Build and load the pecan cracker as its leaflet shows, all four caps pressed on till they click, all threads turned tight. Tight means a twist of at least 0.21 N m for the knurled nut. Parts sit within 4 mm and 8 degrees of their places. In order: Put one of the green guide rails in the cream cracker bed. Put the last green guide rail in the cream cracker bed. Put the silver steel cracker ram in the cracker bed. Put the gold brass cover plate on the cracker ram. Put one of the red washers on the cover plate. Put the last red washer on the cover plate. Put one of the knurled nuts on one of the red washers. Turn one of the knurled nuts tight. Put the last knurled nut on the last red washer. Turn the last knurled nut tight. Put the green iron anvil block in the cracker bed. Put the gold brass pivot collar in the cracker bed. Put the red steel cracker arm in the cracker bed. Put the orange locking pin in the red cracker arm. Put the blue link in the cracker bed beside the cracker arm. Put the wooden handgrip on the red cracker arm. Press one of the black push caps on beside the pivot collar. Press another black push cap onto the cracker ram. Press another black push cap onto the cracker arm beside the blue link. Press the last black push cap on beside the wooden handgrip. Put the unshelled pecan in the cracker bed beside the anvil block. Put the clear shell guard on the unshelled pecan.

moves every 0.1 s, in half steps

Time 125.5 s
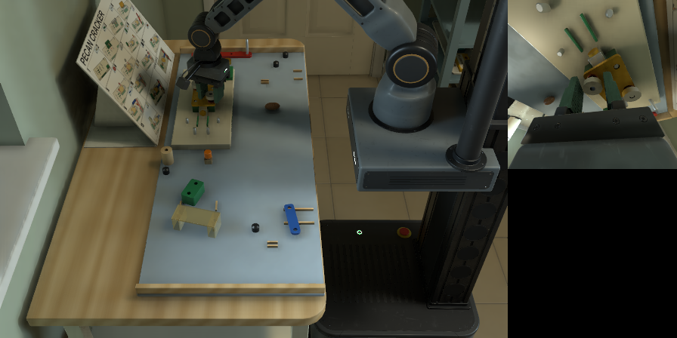C544 R467737564500600500405500532035e532635549

R500500500500392500500
R500500500499392501500
R500500500499392501500
R500500500500392500500
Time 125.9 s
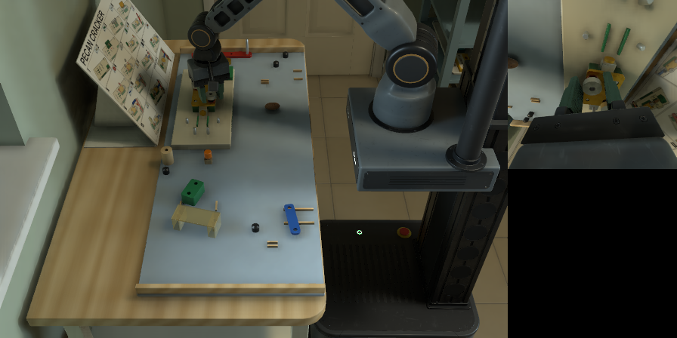C544 R467737564500600499411500455035e532635549

R500500500501400501500
R500500500500436500500
R500500500500476500500
R500500500500496500500
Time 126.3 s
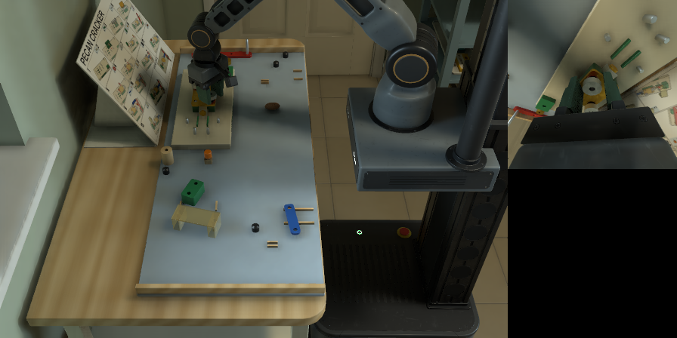C544 R467737564500600500434500425035e531635549

R500500500500500500465
hold
hold
hold
hold
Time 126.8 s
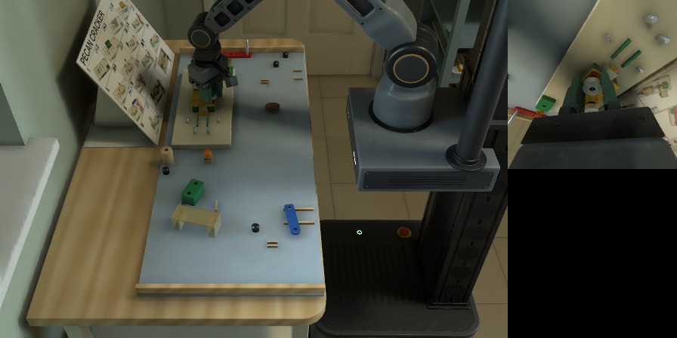C544 R467737564500600500434500425028e531635549

hold
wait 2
R500498500500544500500
R500498500500588500500
R500498500500608500500
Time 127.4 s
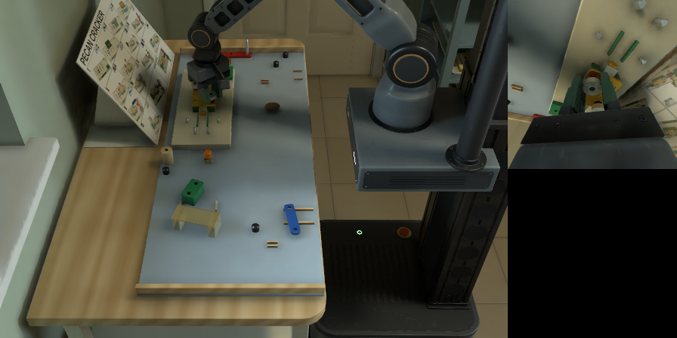C544 R467737564500600500415500448027e532635549

R500498500500608500500
R500498500500608500500
R500498500500608500500
R500498500500608500500
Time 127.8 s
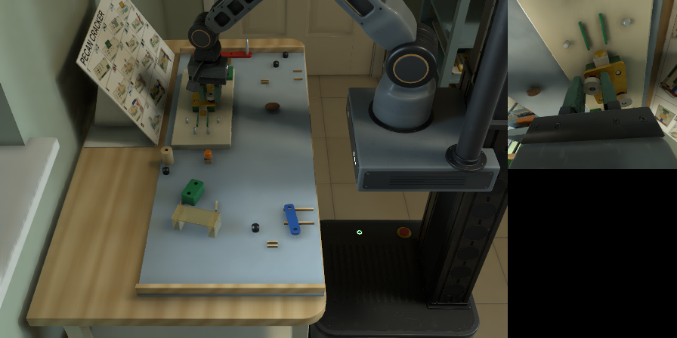C544 R467737564500600500403500524027e532635549

R500498500500608500500
R500498500500608500500
R500498500499608499500
R500498500499608499500
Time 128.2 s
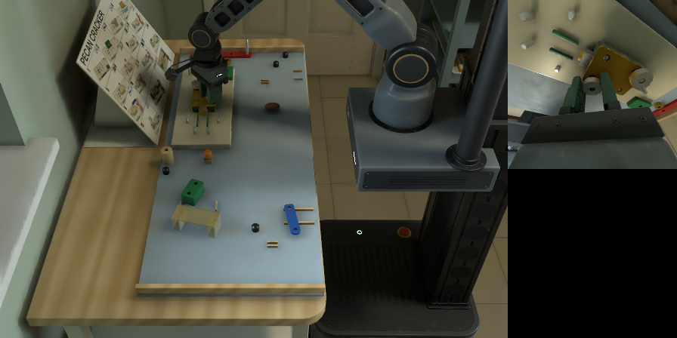C544 R467737564499600500448500585027e532635549

R500498500501608499500
R501498499500608497500
R501498499499608499500
R501498499500608500500
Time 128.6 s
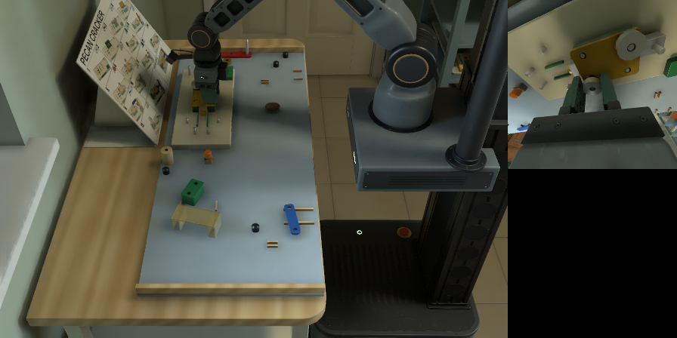C544 R467737564500600500523500597027e532635549

R501498499500608500500
R501498499500610500500
R501498499500608500500
R501498499500608500500
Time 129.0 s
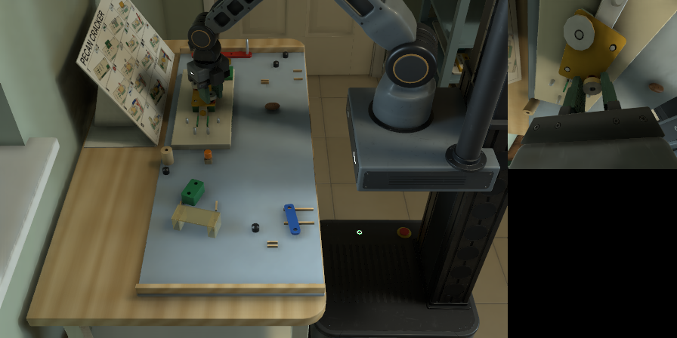C544 R467738564500600500585500552027e532635549

R501498499500608500500
R501498499500610500500
R501498499500608500500
R500498500499608499500
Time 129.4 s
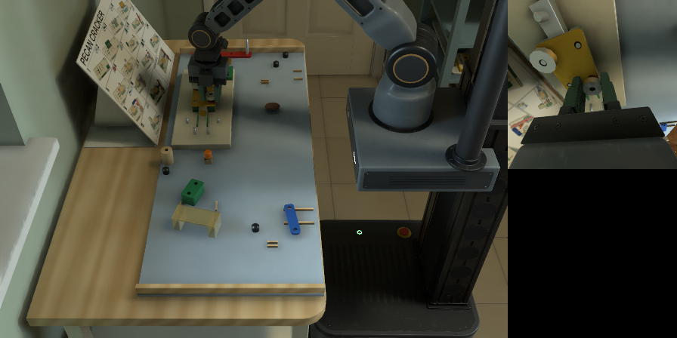C544 R467738564500600500597500477027e532635549

R500498500499608499500
R500498500500608500500
R500498500501610499500
R500496500500608497500
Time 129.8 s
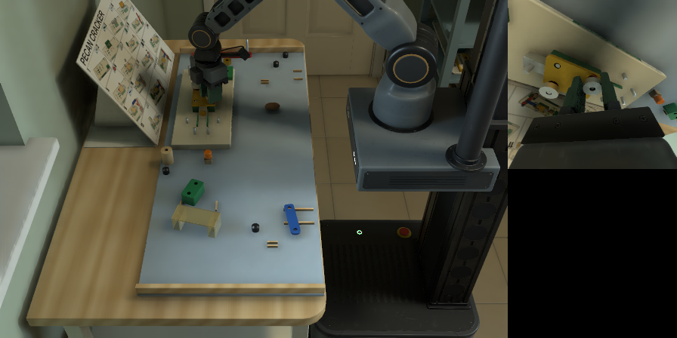C544 R467738564500600500552500415027e532635549

R500496500500600500500
R500496500500566500500
hold
hold
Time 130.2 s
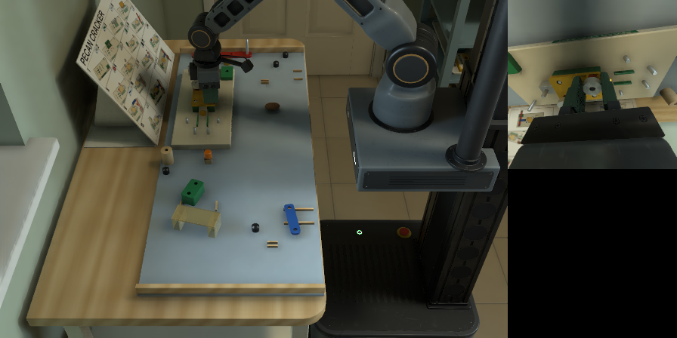C544 R467738564500600500506500400027e531635549

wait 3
R500494500
R500492500
hold
hold
R500492500500500500510
R500492500500500500508
hold
hold
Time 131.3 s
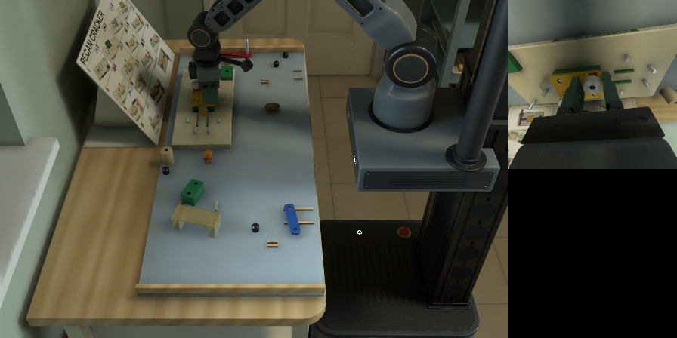C544 R467736564500600500506500400035e532635549

hold
hold
R501502499500484500500
R500502500500444500500
